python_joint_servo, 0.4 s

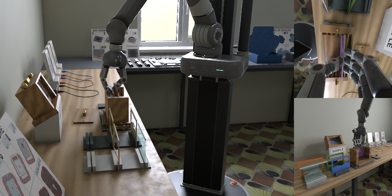R joints 26 25 -29 124 14 35 -25, 347 -364 165, 6 -8 -99, 56 -82 10, 0, tips 0 -11 175, 30 10 178, 0 9 178, -30 9 178. Torso joints 778. Base. Camera 1735 382 596, -88 -36 -29, -39 92 2
arm.servo_j([0.456, 0.441, -0.502, 2.158, 0.251, 0.609, -0.432])
arm.gripper.move(0.000)
arm.move_thumb(0.000, -0.011, 0.175)
arm.move_index(0.030, 0.010, 0.178)
arm.move_middle(0.000, 0.009, 0.178)
arm.move_ring(-0.030, 0.009, 0.178)
torso.move(0.778)
base.move(0.000, 0.000, 0.000)

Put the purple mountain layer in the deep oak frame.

arm.servo_j([0.418, 0.398, -0.538, 2.154, 0.195, 0.659, -0.403])
arm.move_thumb(0.000, -0.013, 0.176)
arm.move_index(0.030, 0.011, 0.178)
arm.move_middle(0.000, 0.011, 0.178)
arm.move_ring(-0.030, 0.011, 0.178)
base.move(0.000, 0.000, -0.001)
